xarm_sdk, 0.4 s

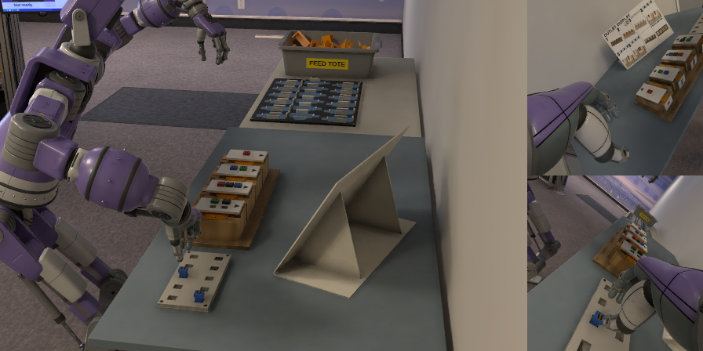R 353 -444 80, 3 10 -99, 23 97 11, 27, tips 15 26 124, 24 68 126, 6 68 125, -10 41 66. L 425 358 317, 0 0 -100, -77 64 0, 48, tips 15 -15 125, 24 -78 125, 6 -79 125, -10 -40 67. Base. Camera 441 -1828 843, 6 92 -39, 100 -7 0
right.set_servo_cartesian([352.7, -444.1, 80.3, 173.8, 0.2, 166.5])
right.set_gripper_position(241)
right.move_thumb(15.0, 25.6, 124.5)
right.move_index(23.5, 67.8, 125.6)
right.move_middle(6.1, 67.8, 125.3)
right.move_ring(-9.9, 40.6, 66.0)
left.set_servo_cartesian([425.1, 357.8, 316.9, -180.0, 0.0, -129.9])
left.set_gripper_position(428)
left.move_thumb(14.6, -15.1, 124.7)
left.move_index(23.7, -78.4, 125.2)
left.move_middle(6.2, -78.6, 125.2)
left.move_ring(-10.0, -40.1, 66.6)
base.move(0.0, 0.0, 0.0)

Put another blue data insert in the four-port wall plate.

right.set_servo_cartesian([351.6, -448.3, 73.1, 174.1, 0.1, 166.4])
right.move_thumb(15.2, 26.4, 124.5)
right.move_middle(6.0, 67.5, 125.3)
left.set_servo_cartesian([425.2, 357.8, 316.9, -180.0, 0.0, -130.0])
left.set_gripper_position(429)
left.move_thumb(14.5, -15.2, 124.7)
left.move_index(23.8, -78.6, 125.2)
left.move_ring(-10.0, -40.1, 66.7)
